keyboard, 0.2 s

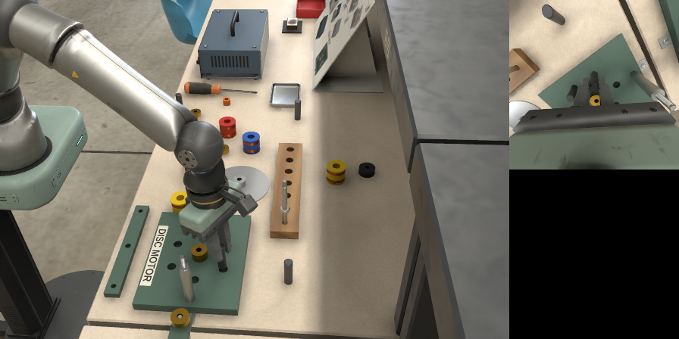R -89 712 642, 7 100 -5, -58 0 -81, 15. Camera 782, -3 64 77, 100 4 0

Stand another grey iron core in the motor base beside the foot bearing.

> f1 x15
